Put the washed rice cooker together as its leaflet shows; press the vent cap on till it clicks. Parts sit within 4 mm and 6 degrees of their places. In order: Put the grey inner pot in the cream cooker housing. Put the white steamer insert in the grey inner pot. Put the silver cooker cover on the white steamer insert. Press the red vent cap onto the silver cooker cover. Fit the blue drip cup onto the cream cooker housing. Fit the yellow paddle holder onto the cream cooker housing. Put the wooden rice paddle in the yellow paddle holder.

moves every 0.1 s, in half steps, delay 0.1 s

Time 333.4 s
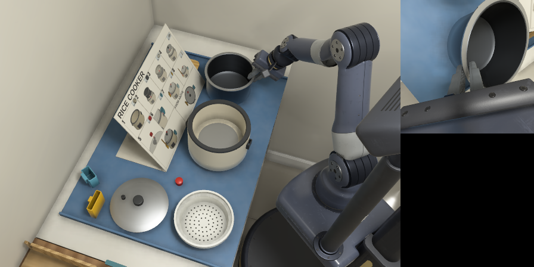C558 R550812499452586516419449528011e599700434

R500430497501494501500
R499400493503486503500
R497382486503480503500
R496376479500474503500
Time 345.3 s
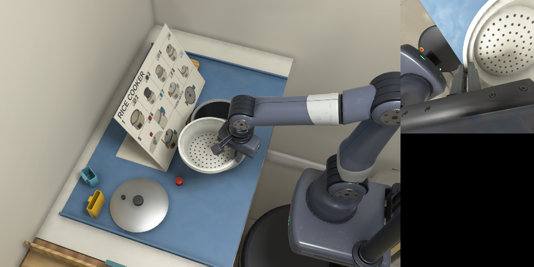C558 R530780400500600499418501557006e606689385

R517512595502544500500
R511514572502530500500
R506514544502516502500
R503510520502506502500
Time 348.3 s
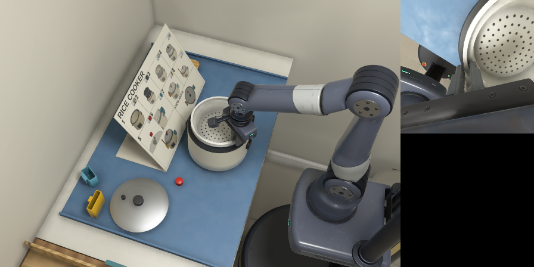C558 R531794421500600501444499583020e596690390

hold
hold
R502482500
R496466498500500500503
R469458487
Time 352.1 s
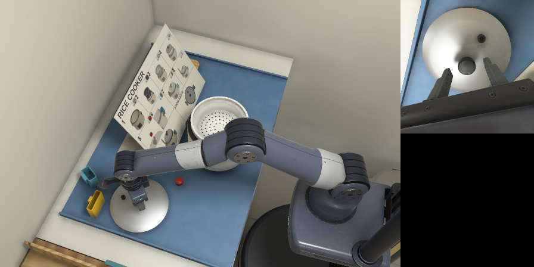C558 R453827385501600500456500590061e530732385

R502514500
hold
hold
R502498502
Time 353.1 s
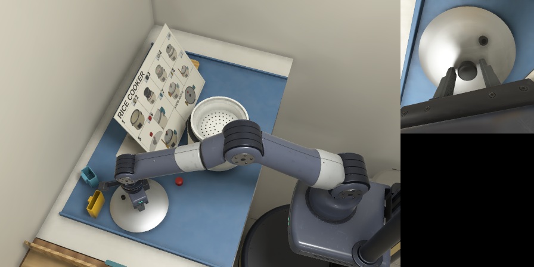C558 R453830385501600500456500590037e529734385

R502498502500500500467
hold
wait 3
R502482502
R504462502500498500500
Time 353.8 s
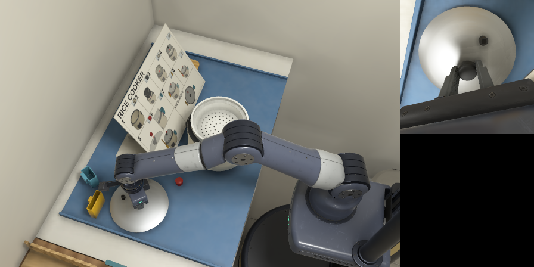C558 R453829385502600500456501590033e529734385

R510430508500488500500
R521404515500476500500
R533386526500462500500
R544386536500450500500
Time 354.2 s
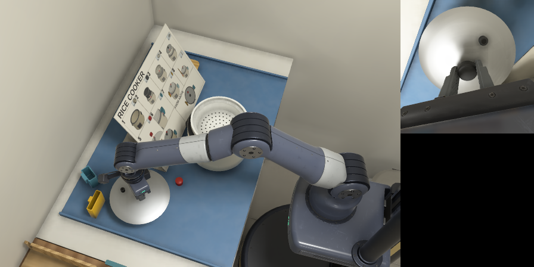C558 R456814387501600500445500584033e534727386

R554390543500442500500
R560402549500438500500
R569414555500436500500
R575430563500436498500
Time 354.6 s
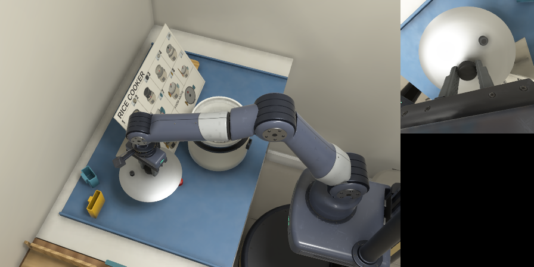C558 R469789399500600500412500547033e551709391

R581450566502438498500
R587462572502436500500
R596472578500436500500
R600482581500440498500
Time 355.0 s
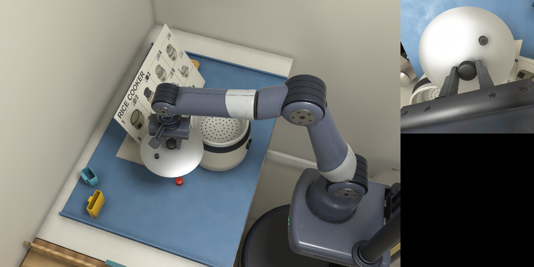C558 R487781414500600501400500501033e567700395

R596488578502450498500
R590492574502458500500
R567494555500472500500
R544494534500484498500
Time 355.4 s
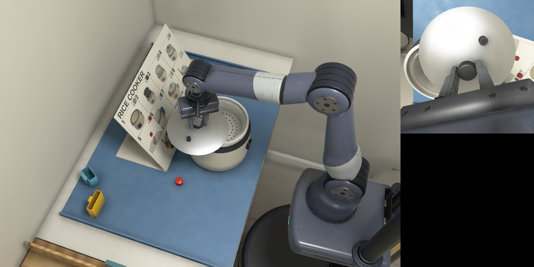C558 R504779430499600501405499470033e579695397

R521496515
hold
R500498502500500500500
R500498500
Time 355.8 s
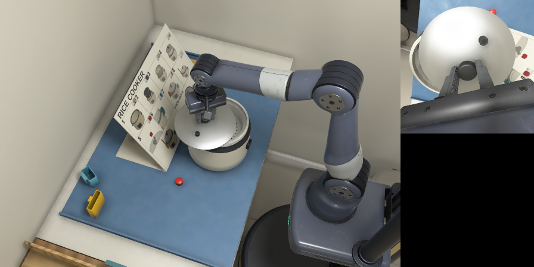C558 R507779432500600501405500468033e580694397

R504498502
R514500507
R527504517
R543508528
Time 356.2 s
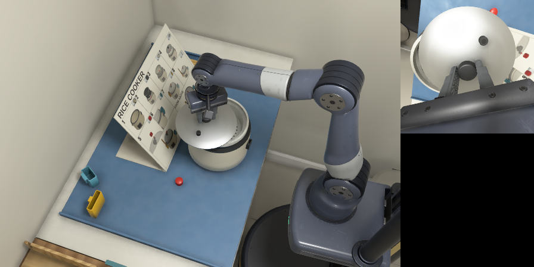C558 R508780433500600501405500467033e581694398

R556514535
R550520532
R533524520
R519522511502500500500
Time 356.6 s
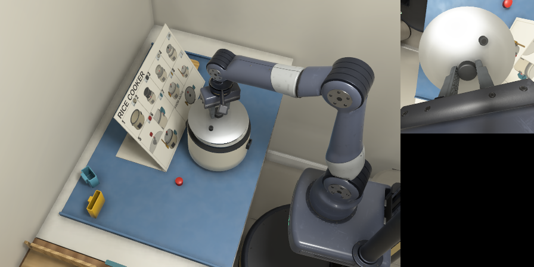C558 R518784439500600501405500468033e585693398

R508518504
R502508500
hold
hold
R500498500
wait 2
R502498500
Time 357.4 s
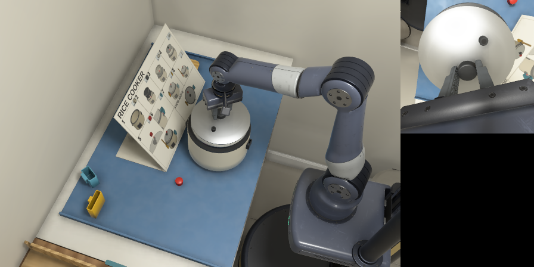C558 R519786440500600501405500467033e585693399

R502500500500500500523
hold
hold
hold
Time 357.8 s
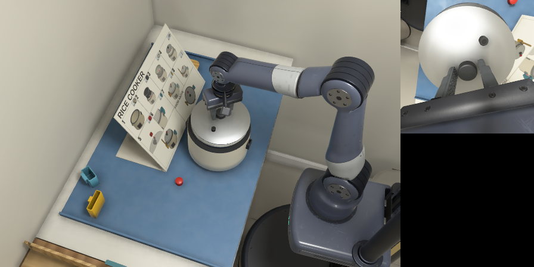C558 R519786440500600501405500467051e585693399

hold
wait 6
R500500498
hold
hold
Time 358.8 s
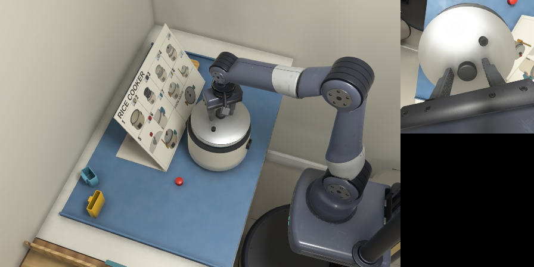C558 R519787440500600501405500467056e585693399

hold
R502482500
R498466496
R477454477
R452456454500502500497
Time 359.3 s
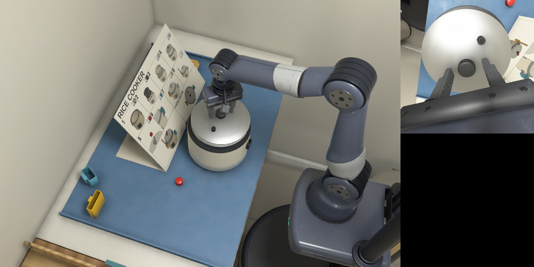C558 R517781438500600501405500467056e586693397

R431482431500506500500
R418516420498506500500
R414542418498506500500
R420558424498508502500
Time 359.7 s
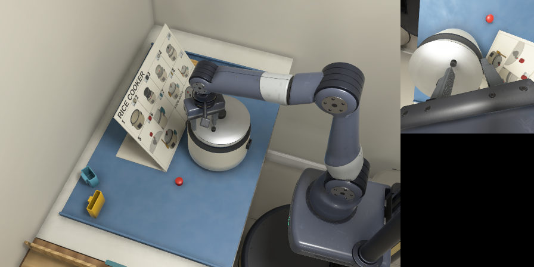C558 R501782422501600501404501472053e577695395

R433578437498508502500
R443598445498508502496
R458612460498508502500
R471618471500506502500
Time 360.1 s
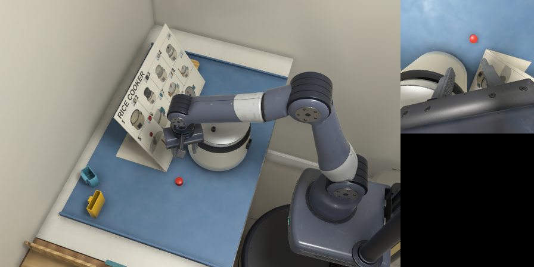C558 R489802409500600501403501478049e562702394

R481616483500506502500
R489612488
R494584494498504500500
R498552496
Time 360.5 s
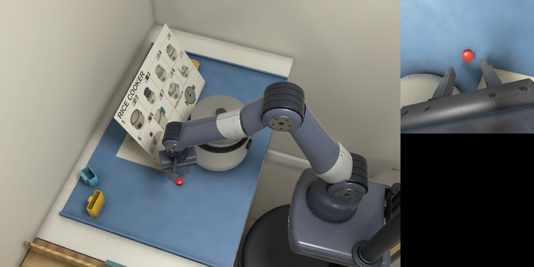C558 R486825406501600501402501481049e549711395

R500522498500500502500
hold
hold
hold
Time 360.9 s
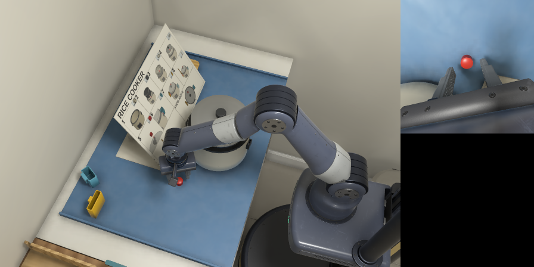C558 R485828406500600501402500481049e548712395

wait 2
R502516502
R504534500
R504540500
R502532500
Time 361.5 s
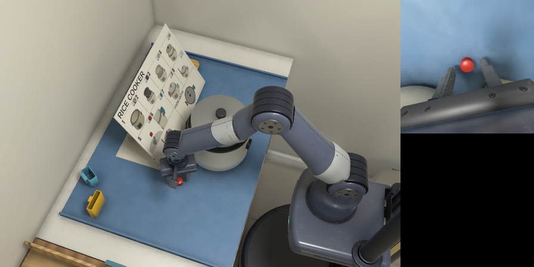C558 R486834406500600501402500481049e545715396

R500518500
hold
hold
R502498502
hold
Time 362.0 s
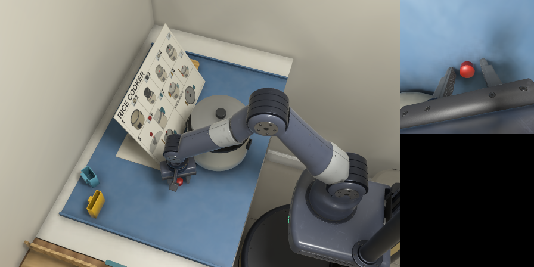C558 R485836406500600501402500481049e544716396

hold
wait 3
R502498502498500500460
R502498502498500500460
R502498500500500500460
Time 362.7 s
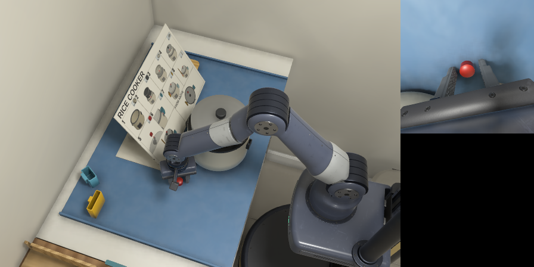C558 R485836406500600500402500481035e544716396

R502498500500500500465
hold
hold
hold
hold
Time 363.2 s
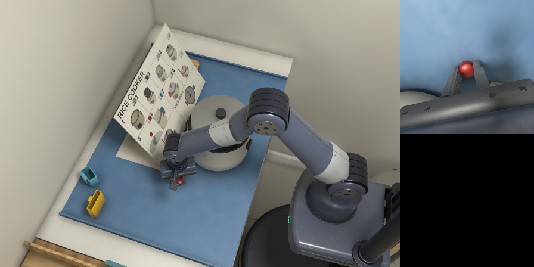C558 R485836406500600500402500481025e544716396

R502482500
R504462502
R506428504500502500500
R506398504500504500500
R510380506500504500500
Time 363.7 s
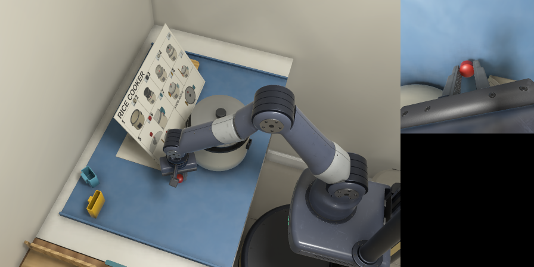C558 R486825406500600500402500482025e551710395

R514370509500506500500
R523372515500508500500
R535382524500508498500
R558400543500506498500
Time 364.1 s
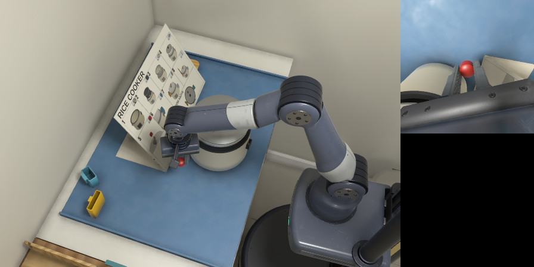C558 R489798409499600500401499487025e566700394

R577422558500506500500
R591450568500506500500
R591474568500506498500
R571490553
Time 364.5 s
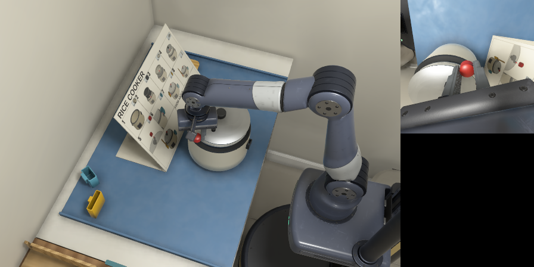C558 R505783422499600500400499491025e582694395

R546496534
R523500517502500500500
hold
hold
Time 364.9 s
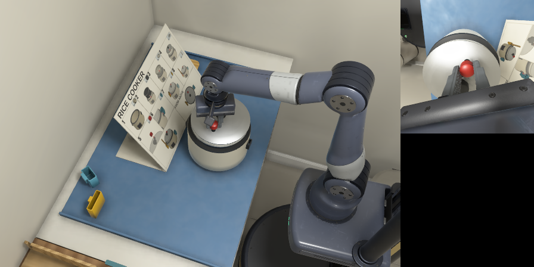C558 R514782428500600500400500492025e585692395

hold
hold
hold
R500500500
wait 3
R500510502
R500522502
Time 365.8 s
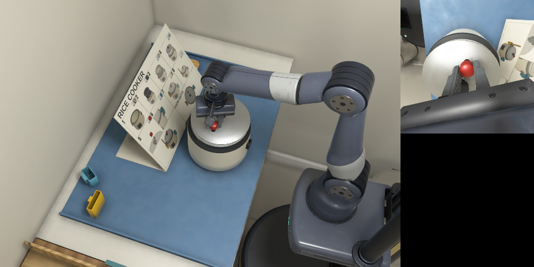C558 R513783428500600500400500492025e585693395

R502526500
R502522500
R502520500
R500516500
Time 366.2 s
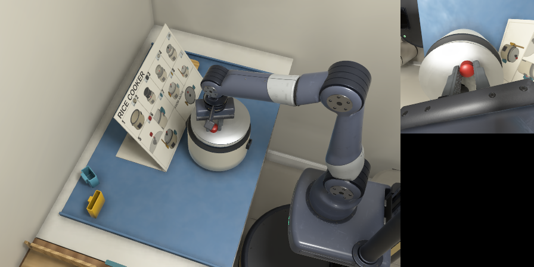C558 R513788428500600500400500492025e583693396

hold
hold
R502508500
R502502500500500498511
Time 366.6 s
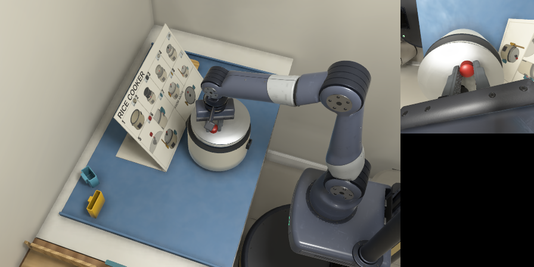C558 R513788428499600500400499492025e583693396

R502500500
hold
hold
hold
hold
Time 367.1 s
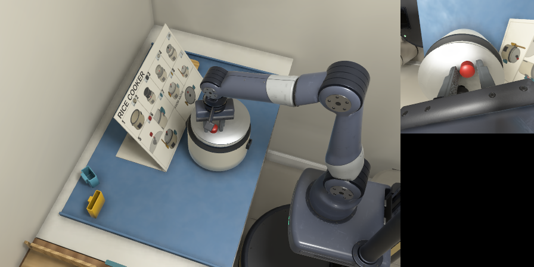C558 R513788428500600500400500492036e583693396

R500482500
R496466498
R471462489506496502500
R441470479510492502497
R414498468516488501500
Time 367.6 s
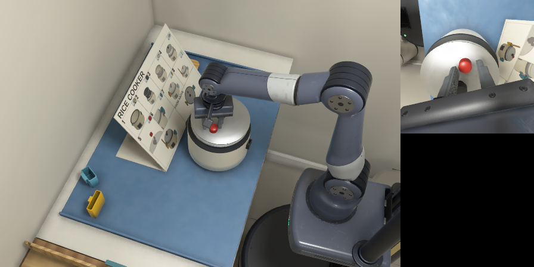C558 R511782427500600502400500491036e584693395

R396530465522484503500
R392548463526480505497
R390552463528478507494
R392550467528478509500
